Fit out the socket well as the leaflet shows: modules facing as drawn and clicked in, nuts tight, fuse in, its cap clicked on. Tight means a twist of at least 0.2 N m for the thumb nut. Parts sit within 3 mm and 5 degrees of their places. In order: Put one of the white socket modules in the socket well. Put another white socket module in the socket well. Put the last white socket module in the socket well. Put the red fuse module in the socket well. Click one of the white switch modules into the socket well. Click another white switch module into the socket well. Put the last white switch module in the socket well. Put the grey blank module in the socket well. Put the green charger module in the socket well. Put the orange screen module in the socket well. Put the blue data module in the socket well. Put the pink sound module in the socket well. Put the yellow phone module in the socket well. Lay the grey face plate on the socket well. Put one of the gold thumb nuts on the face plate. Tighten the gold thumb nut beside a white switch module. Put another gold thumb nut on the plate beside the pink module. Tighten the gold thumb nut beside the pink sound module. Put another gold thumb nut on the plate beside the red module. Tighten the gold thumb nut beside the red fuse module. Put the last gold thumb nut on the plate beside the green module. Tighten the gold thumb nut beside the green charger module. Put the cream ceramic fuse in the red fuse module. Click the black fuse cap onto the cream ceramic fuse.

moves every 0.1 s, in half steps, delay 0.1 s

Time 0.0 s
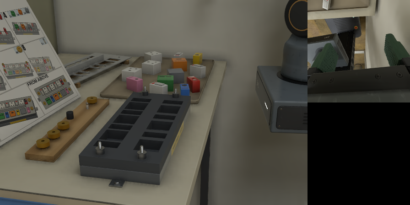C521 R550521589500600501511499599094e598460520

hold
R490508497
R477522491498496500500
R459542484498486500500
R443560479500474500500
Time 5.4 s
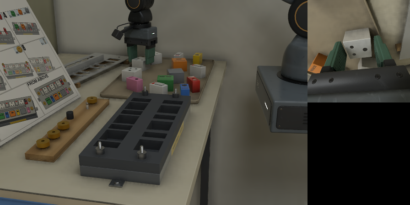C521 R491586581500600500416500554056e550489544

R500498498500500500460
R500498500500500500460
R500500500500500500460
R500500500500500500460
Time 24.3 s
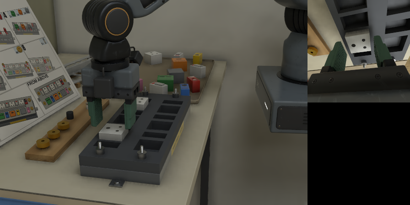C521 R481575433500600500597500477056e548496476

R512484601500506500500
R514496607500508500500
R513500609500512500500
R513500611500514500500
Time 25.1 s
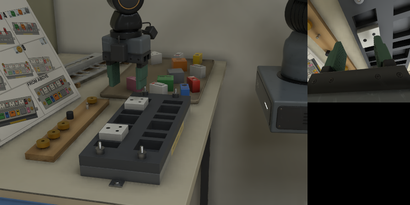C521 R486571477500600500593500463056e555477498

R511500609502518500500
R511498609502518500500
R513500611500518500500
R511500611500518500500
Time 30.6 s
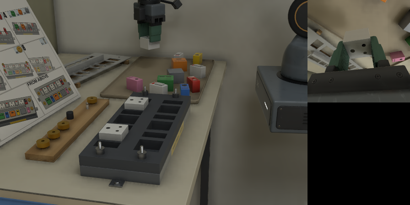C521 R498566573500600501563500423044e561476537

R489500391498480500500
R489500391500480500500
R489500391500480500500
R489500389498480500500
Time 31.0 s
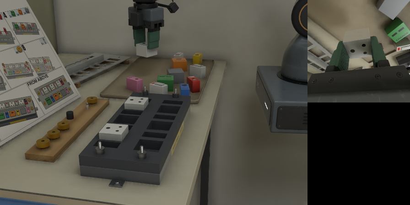C521 R495567549500600501574500433044e563472527

R489500391498482500500
R486500393498482500500
R487500391498480500500
R489500389500480500500
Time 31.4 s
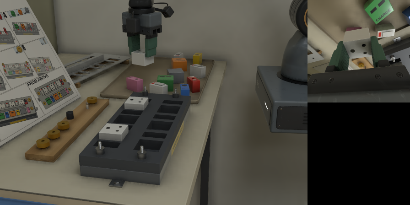C521 R493567525500600500583500444044e563470518

R489500391500482500500
R487500391498482500500
R487500391498480500500
R489500391498480500500
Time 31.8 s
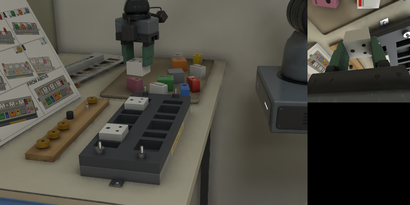C521 R491567502500600500590500456044e562471510

R489500391500480500500
R486500393500482500500
R487500391498484500500
R489500391498486500500
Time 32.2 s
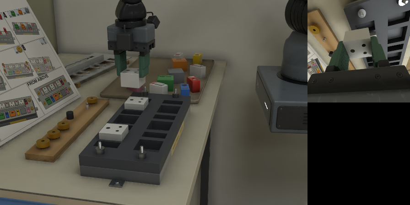C521 R488567478501600501595500470044e559474500

R488502393498488502500
R488506399500492502500
R490518425500496500500
R495530454
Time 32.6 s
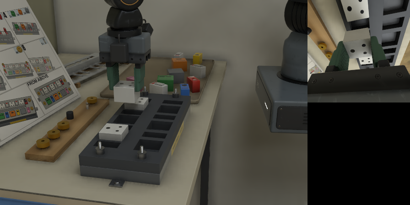C521 R486567455500600501597500477044e555480490

R497530478
R498524492
R500514498
hold
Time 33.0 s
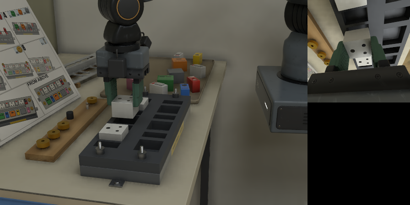C521 R486573451500600500597500477044e552484486

hold
R500498502
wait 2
R500502500
R500508500
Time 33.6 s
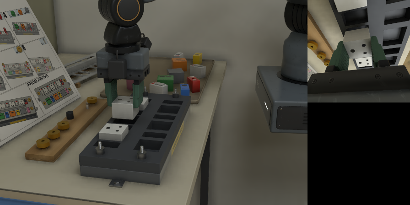C521 R486574451500600500597500477044e552484486

R500510500
R502510500
R502510500
R500510500
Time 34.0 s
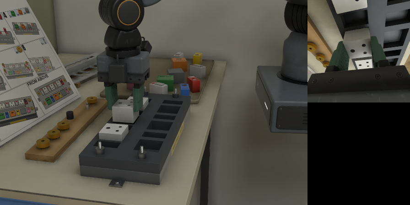C521 R486576451500600500597500477044e551485485

R498510500
R500510500
R500510500
R500512500
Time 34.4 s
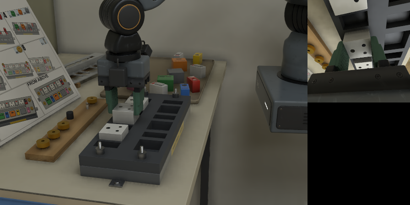C521 R486578451500600500597500477044e551486485

R500514500
R500514500
R500514500
R500514500
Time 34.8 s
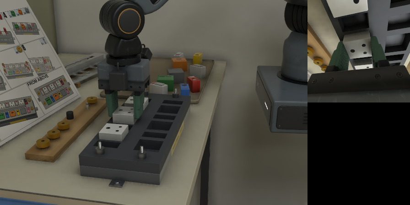C521 R486579451500600500597500477044e550487485

R500518500
R500520500
R500522500
R500512500
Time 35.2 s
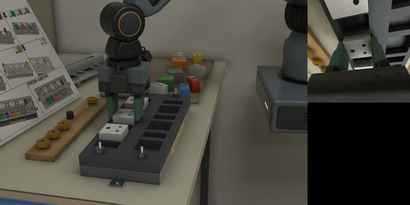C521 R486581451500600500597500477044e550487484

R500506502
R500500500
R500498500
R500496500
hold
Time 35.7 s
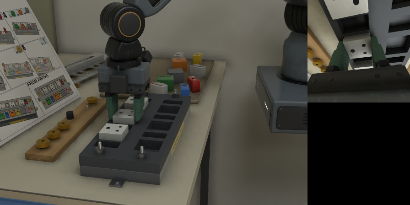C521 R486581451500600500597500477044e550487484

hold
R500496500500500500512
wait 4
R500500502
R500496502
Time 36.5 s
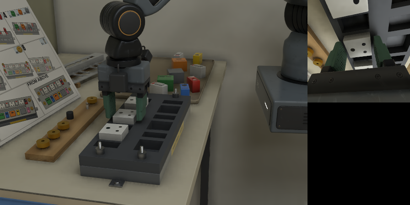C521 R486580451500600500597500477056e550487485

R502474502
R507456512
R525458544500504500500
R542470573500512500500
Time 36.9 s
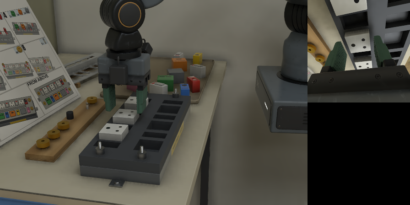C521 R486575452500600500597500477056e552484486

R553484589500524500500
R556496594500536498500
R558500596500544498500
R558500598502548498500
